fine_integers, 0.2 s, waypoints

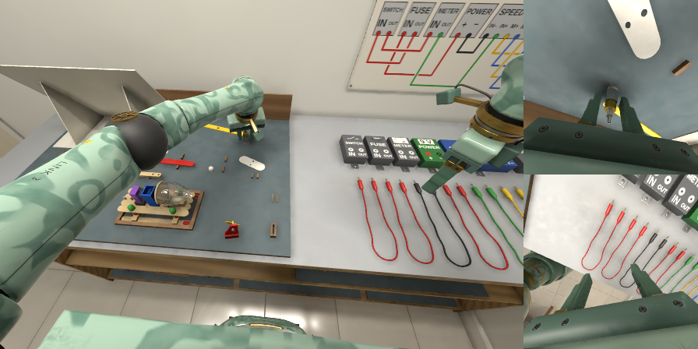R 423 -333 191, 0 -1 -100, 68 -73 0, 69. L 683 111 43, 32 10 -94, -31 95 0, 33. Base. Camera 143 6 514, 62 6 -78, 9 -100 0
42316,-33278,19084,29203,11438,-72,6949,68304,11062,4327,-4376,27633,744,3258,0,0,0

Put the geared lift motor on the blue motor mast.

42305,-33262,19088,29202,11437,-74,6949,68254,11040,4364,-4380,27630,737,0,-4,-13,-5
